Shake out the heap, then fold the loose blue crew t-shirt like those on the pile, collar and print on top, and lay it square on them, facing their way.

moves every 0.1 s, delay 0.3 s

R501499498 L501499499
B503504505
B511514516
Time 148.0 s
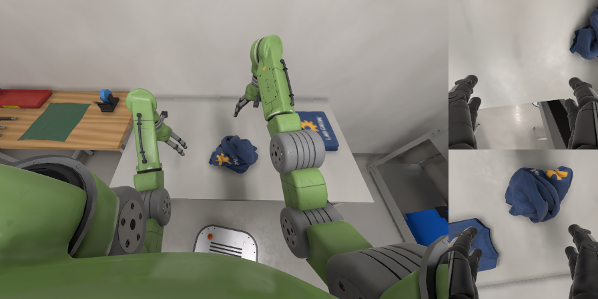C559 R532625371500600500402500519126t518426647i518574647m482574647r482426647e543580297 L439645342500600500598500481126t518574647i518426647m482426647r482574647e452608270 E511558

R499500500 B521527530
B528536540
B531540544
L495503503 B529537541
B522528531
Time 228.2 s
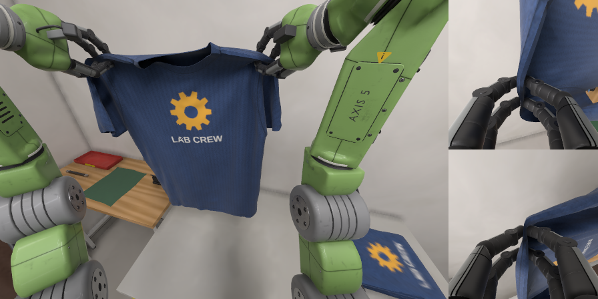C532 R525505359467531589501595467000t519497647i518510647m482505647r482494645e547562295 L427505357516531594501595469000t519506648i518491648m482491649r482506647e417562296 E500532

B497493577
Rt500532477 B498494573
B497494566
B497494558
B498496549
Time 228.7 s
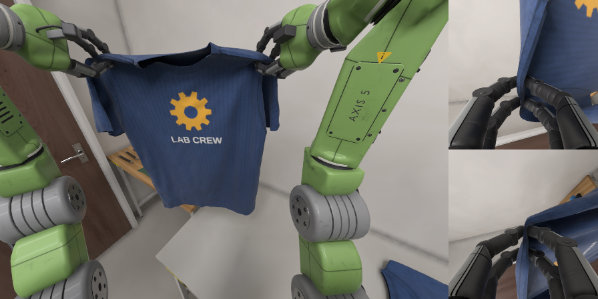C532 R525505359467531589501595468000t518497647i518510647m482505647r482494645e545562296 L427505357516531594501595469000t519506648i518491648m482491649r482506647e416562294 E500532

B499497540
B499497530
B499498518
hold
hold
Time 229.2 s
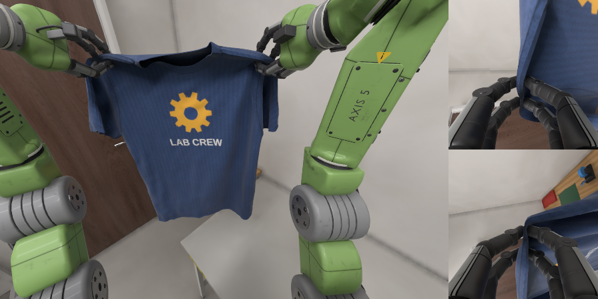C532 R525505359467531589501595468000t518497647i518510647m482505647r482494645e547562296 L427505357516531594501595469000t519506648i518491648m482491649r482506647e417562296 E500532

hold
hold
hold
hold
hold
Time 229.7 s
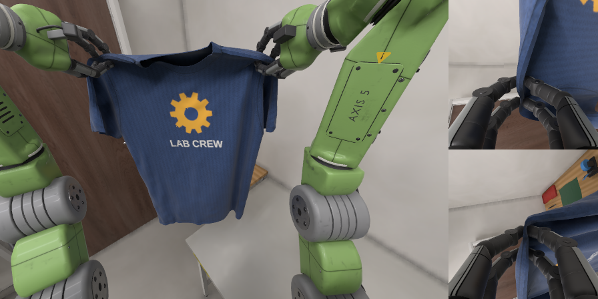C532 R525505359467531589501595468000t518497647i518510647m482505647r482494645e547562295 L427505357516531594501595469000t519506648i518491648m482491649r482506647e417562296 E500532

R504500503500501499500 L504499499
R507501510501502499500 L507500500500499500500
R511501517501503498500 L511501501500498499500
R514502522501503498500 L514502503500498499500
R514503524501503497500 L516503503500498499500
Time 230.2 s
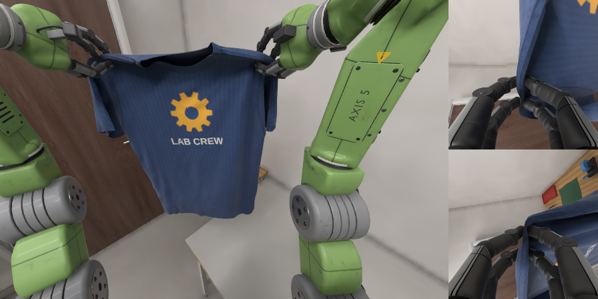C532 R526505360468531589501595468000t518497647i518510647m482505647r482494645e547562296 L427505358516531594501595469000t519506648i518491648m482491649r482506647e419562297 E500532

R514504524502504497500 L516503502500497499500
R513503523502504497500 L515503501500497498500
R512504522502504497500 L515504502500498498500
R511505523502504497500 L515505502500498498500
R510505523502504497500 L515505502500497499500e521506500
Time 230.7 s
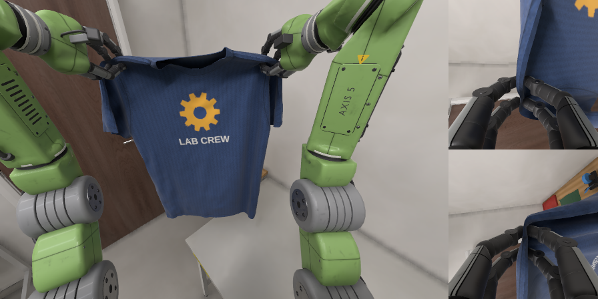C532 R532507373475531592504595469000t518497647i518510647m482505647r482494645e549563300 L434507359512531594504595469000t519506648i518491648m482491649r482506647e427564300 E500532

R510505524502504497500 L515505502499497499500e521506498
R511506523502504497500 L516505502499498499500e520506501
R510506523502504497500 L516506502500498499500e519507503
R509506523502504497500 L516506502500498499500e519508501
R508506523502504497500 L516506502500498498500
